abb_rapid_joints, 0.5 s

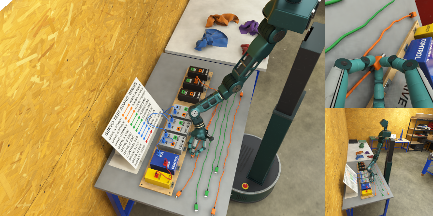R joints -54 23 42 41 -79 -13, 226 455 20, -11 74 -66, 81 46 38, 13, tips 0 -16 151, 9 5 149, -15 9 151. Torso joints 825. Base. Camera -170 1250 1556, 37 -50 -78, -84 -55 -5
MoveAbsJ [-54.1,23.2,42.3,41.3,-78.9,-12.8], vmax, fine, tool0;
g_MoveTo 12.9;
Set_thumb [0.0,-16.5,150.8];
Set_index [9.2,5.3,148.6];
Set_middle [-14.9,8.6,151.2];
Set_torso [825.0];
Set_base [0.0,0.0,0.0];

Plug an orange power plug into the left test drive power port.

MoveAbsJ [-54.0,21.9,45.6,40.9,-80.6,-11.2], vmax, fine, tool0;
g_MoveTo 18.9;
Set_thumb [0.0,10.1,134.2];
Set_index [-18.1,-10.9,126.3];
Set_middle [18.1,-11.4,124.2];
Set_base [0.2,0.0,0.0];
